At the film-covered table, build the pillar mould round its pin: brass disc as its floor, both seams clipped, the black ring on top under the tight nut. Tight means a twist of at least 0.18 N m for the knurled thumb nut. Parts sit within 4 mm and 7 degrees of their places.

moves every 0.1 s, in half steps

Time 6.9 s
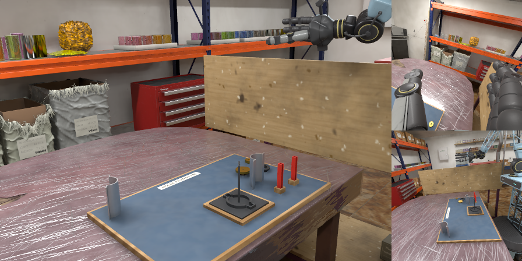C516 R579507559416508554552483584152t500408676i530590678m500590678r470590678e654414449

hold
Ri500503499r500503499
Ri500513494r500513494
Ri500520490r500520490
Ri500527483r500527483
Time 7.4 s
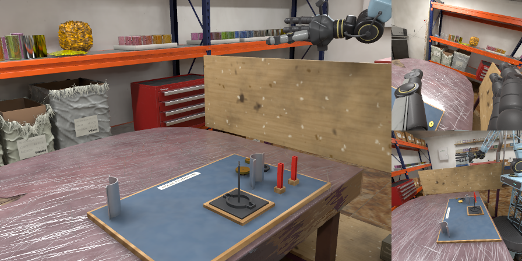C516 R579507559416508554552483584152t500408676i530606671m500590678r470606671e654414449

Ri500521485r500521485
Ri500513490r500513490
Ri500507494r500507494
hold
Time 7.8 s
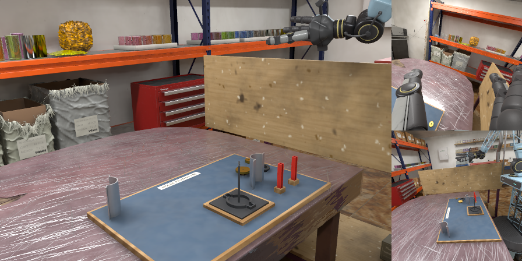C516 R579507559416508554552483584152t500407676i530624658m500590678r470624658e654414448

hold
B495500500
B482500500
B467500500
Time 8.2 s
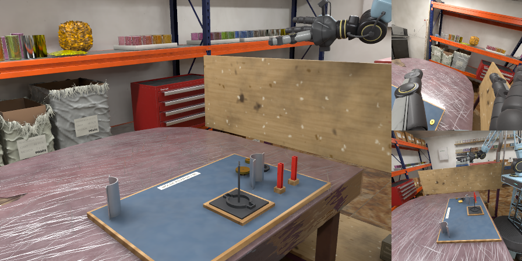C516 R582508557416508553552483584152t500407676i530625657m500590678r470625657e657414447

B455500500
B449500500
B451500500
B460500500
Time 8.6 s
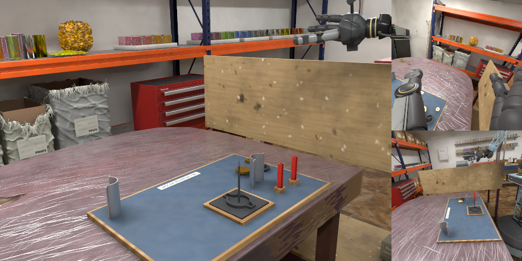C516 R599507542416508554552483584152t500407676i530625657m500590678r470625657e672414433

B474500500
hold
hold
hold
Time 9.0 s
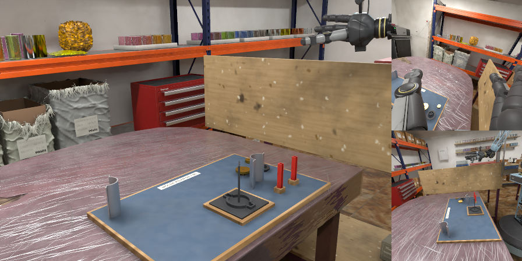C516 R601507540416508554552483584152t500407676i530625657m500590678r470625657e677414429

hold
hold
hold
hold
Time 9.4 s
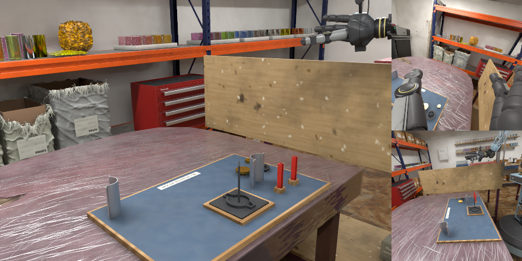C516 R602507540416508554552483584152t500407676i530625657m500590678r470625657e677414429

hold
R493510499499498498500t500502500m500498500
R481522497497494497500t500506500m500494500
R468538496494488492500t500509500m500491500
R459552496492482486500t500510500m500490500
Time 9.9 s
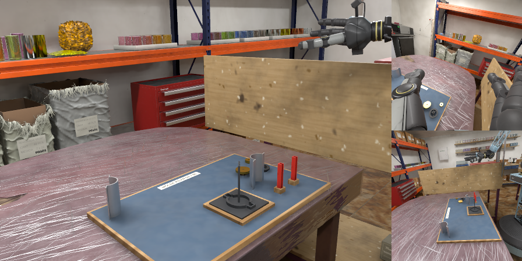C516 R598512539414512549547484587147t500414676i530625657m500584679r470625657e675415433

R446566495488474481500t500510499m500490499
R436578492485466474500t500509499m500490499
R432584494486460467500t500507500m500490500
R432584494489456463500t500506500m500490500
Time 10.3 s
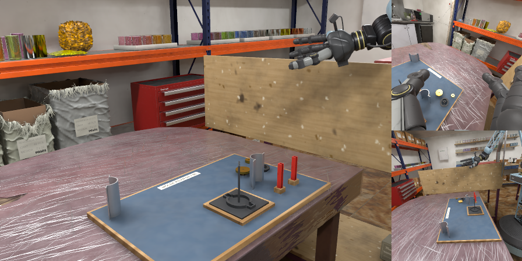C516 R584528537409532526522486596122t500425676i530625657m500570678r470625657e667419446

R432582494492452460500t500507500m500490500
R432582492493450457500t500507500m500489500
R430584493498450455500t500508499m500489500
R427588492505448455500t500508499m500489500
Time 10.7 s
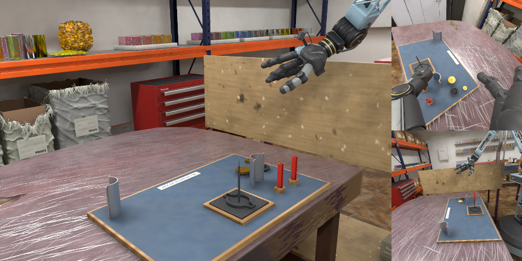C516 R570547535420559491482490598102t500432676i530625657m500557678r470625657e655428461

R424590491509446455500t500509500m500489500
R424590489513448458500t500509500m500489500e390566538
R427590487515452463500t500509500m500495500e391568524
R432588487517458469500t500509500m500495500
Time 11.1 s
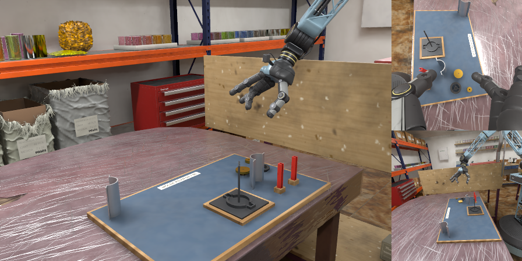C516 R554567533449581471444495583080t500442676i530625657m500545678r470625657e632442470

R443576489516468476500t500509500
R453562492513476484500t500510500
R467548494509484490500t500503500i500499501m500494500r500499501
R481534495506490493500i500500501m500499500r500500501
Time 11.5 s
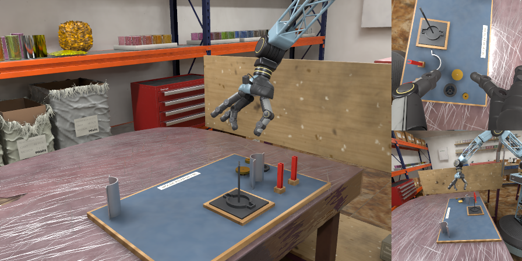C516 R544582531467589469428497569067t500452676i530625657m500542678r470625657e618453472

R490520496t500502500m500501500
R495512498504498498500t500504500m500503500
Rm500501500
R500502500i500501499r500501499
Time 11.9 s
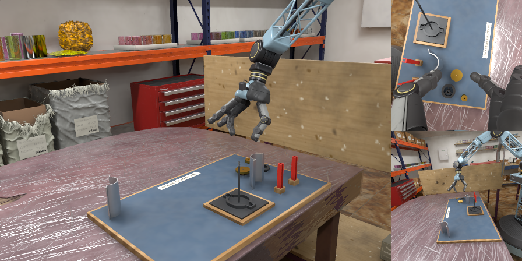C516 R543585530470591471426497567065t500454676i530624658m500542678r470624658e616455472

hold
hold
hold
R501510502
R502524504
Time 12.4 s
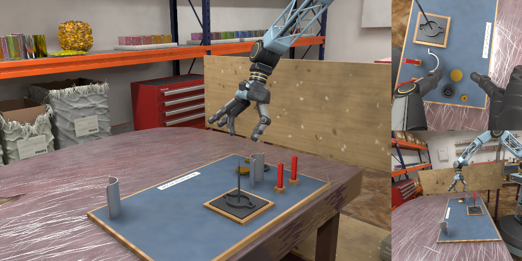C516 R543586531470591471426497567064t500455676i530623658m500542678r470623658e615456472

R500544506
R501558508
R502572510e480540524
R502578510500500500500
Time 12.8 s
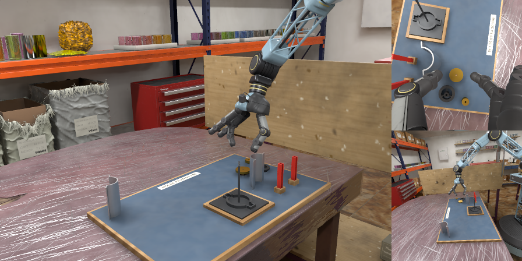C516 R543598532470591471426497567064t500455676i530623658m500542678r470623658e612462477

R502578506
R503574507t500502500m500498500
R502560504500500500500t500505500m500495500
R499548503t500509500m500492500
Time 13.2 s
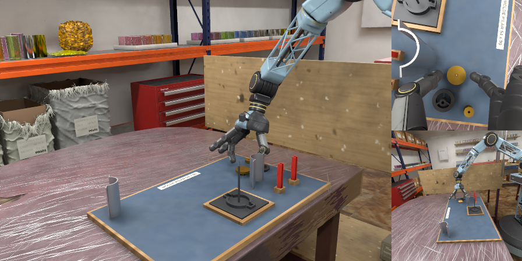C516 R543614533470591470426498567061t500456676i530623658m500541678r470623658e609472483

R501532502t500511500m500490500
R501518502t500503499i500501499m500496499r500501499
R502508499t500509498i500499501m500486497r500499501
Rt500517495i500495504m500474491r500495504
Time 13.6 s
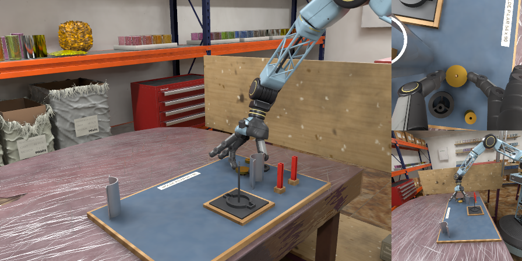C516 R543618534470591470426498567048t500463676i530623659m500534678r470623659e609475484

Rt500523493i500492506m500466487r500492506
Ri500492506m500467488r500492506
R500500500t500523493i500492506m500467488r500492506
R500488500i500492505r500492505
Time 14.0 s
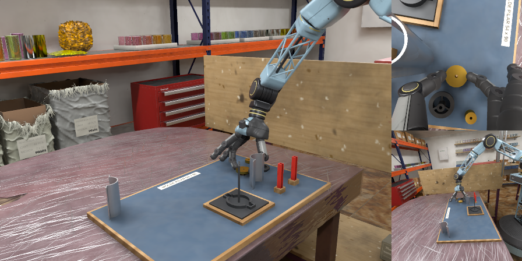C516 R543618534470591470426498567044t500464675i530614666m500532677r470613666e609475484

R499472498i500492505r500492505
R500450496500502500500t500520494i500492505m500473490r500492505e503468475
R501422491499504498500t500509497i500492505m500480493r500492505e509450464
R498394479500506500500t500505499i500492504m500487496r500492504e519432453
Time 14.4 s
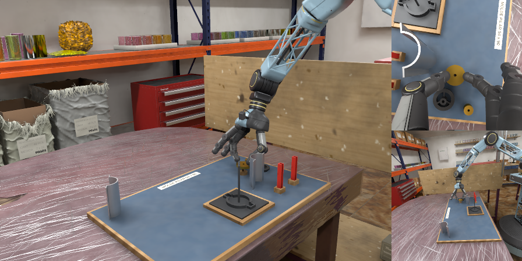C516 R543608533470591471427498568028t500472674i530603672m500524676r470603672e610468480

R494388466500508500500t500502500m500493499
R490394446500508500500t500500501i500496502m500498500r500496502
R485404428499510498500t500498500i500496502m500502500r500496502
R482426410497510499500t500497501i500499500m500504501r500499500
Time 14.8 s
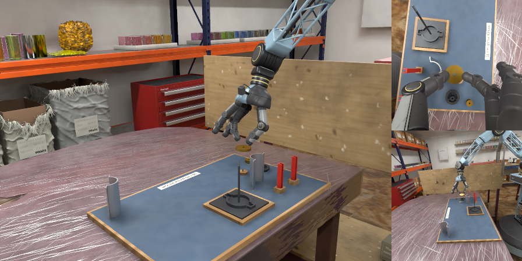C516 R541585522467591473432497573028t500471675i530597676m500522676r470597676e616451466

R480448396498510501500i500523485m500507502r500523485
R478470392500510500500i500523486r500523486
R485488428i500519487r500519487
R494500474i500511491m500502501r500511491
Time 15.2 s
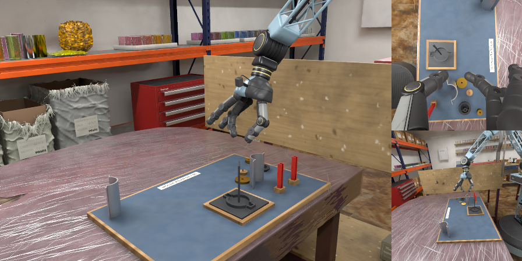C516 R537578502465591476437497578036t500469675i530618663m500528677r470618663e619441453

R502502504497500499500
hold
hold
R500502500
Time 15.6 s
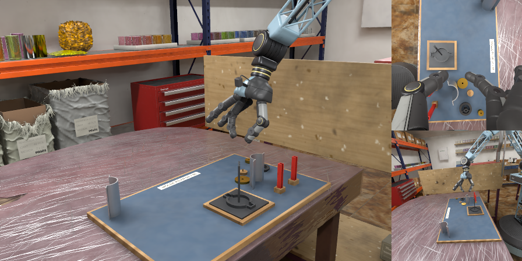C516 R537578502466591475437498578038t500468675i530624657m500530678r470624657e619441453

hold
R500498500t500499501m500501500
Rt500488504m500512503
Rt500467507m500532505
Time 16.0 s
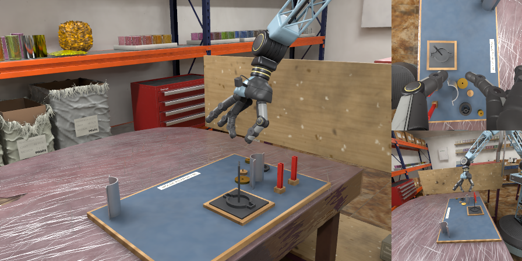C516 R537578502466591475437498578044t500466677i530624657m500533679r470624657e619441453

Rt500453503m500549502
Rt500454497m500547496
hold
Rt500484496
